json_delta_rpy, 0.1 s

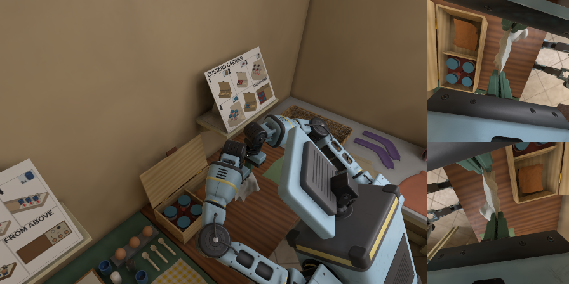R 504 -16 299, 5 1 -100, 100 0 5, 3. L 503 79 300, 5 -14 -99, -100 -1 -5, 2. Base. Camera 82 678 1141, 51 -57 -65, -74 -67 0

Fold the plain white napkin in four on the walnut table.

{"right": {"position": {"x": -1.3, "y": 0.5, "z": 0.4}, "rotation": {"roll": 0.0, "pitch": 0.4, "yaw": 0.0}, "grip": 0.04}, "left": {"position": {"x": -1.0, "y": 0.4, "z": 0.1}, "grip": 0.04}}
